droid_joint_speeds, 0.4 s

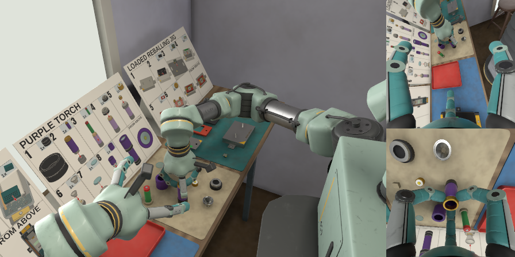R joints 73 44 -69 112 -146 131 144, 454 -222 57, -2 -2 -100, 59 80 -3, 22, tips 0 -18 130, 17 9 131, -16 10 131. L joints 73 32 -41 110 -104 97 -133, 450 23 282, -3 -80 -60, -100 0 5, 142, tips 0 82 147, 71 -41 147, -71 -41 147. Torso joints 313. Camera 233 420 794, 22 -76 -61, -96 -27 -1

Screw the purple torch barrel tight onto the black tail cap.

[0.04, 0.00, 0.00, 0.00, 0.02, 0.02, -0.01, 0.95, 0.000, -0.025, 0.018, 0.037, 0.015, 0.034, -0.033, 0.025, 0.035, 0.00, 0.00, 0.00, 0.00, 0.00, 0.00, 0.00, 0.00, 0.000, 0.000, 0.000, 0.000, 0.000, 0.000, 0.000, 0.000, 0.000, 0.000]
